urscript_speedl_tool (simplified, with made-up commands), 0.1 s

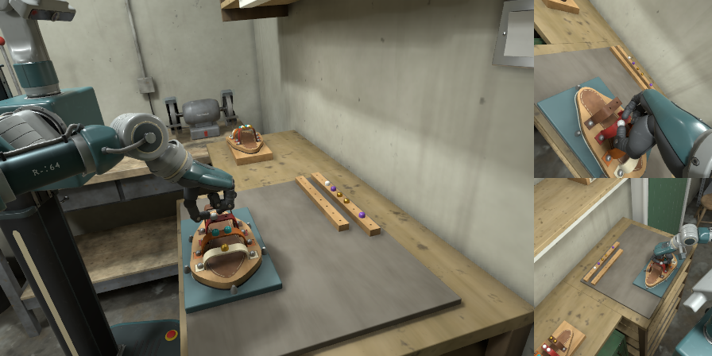R -128 323 541, 1 100 0, 82 0 58, 6, tips 17 30 107, 18 59 108, 6 44 67, -10 41 60, -22 40 54. Base. Camera 415, -3 41 91, 100 8 0

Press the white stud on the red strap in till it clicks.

speedl(in_tool([0.001, 0.000, -0.008, 0.00, 0.00, 0.00]), a=5)
rq_move(255)
set_thumb([0.000, 0.030, -0.001])
set_index([0.007, -0.035, 0.000])
set_middle([0.000, -0.005, 0.034])
set_ring([0.000, -0.005, 0.030])
set_little([0.004, -0.005, 0.024])
set_base([0.000, 0.000, 0.00])
